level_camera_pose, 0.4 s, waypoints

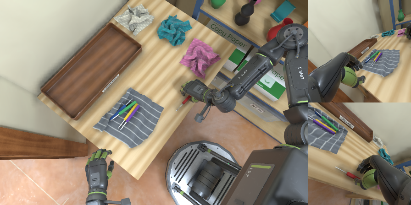R 159 896 261, -4 100 4, -70 -6 71, 22, tips 15 28 125, 21 66 125, 4 65 125, -12 66 122, -27 68 109. L -160 823 -5, 15 89 43, 30 37 -88, 24, tips 15 -27 124, 21 -66 126, 4 -67 125, -13 -67 122, -28 -69 109. Base. Camera 933, 1 97 25, 100 -1 0
R540724315496600504430494571022t500500500i500500500m500500500r500500500l500500500 L460706249515589543530537412024t500500500i500500500m500500500r500500500l500500500 B500500500

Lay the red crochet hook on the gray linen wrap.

R540729315m500499500 Ll500501500
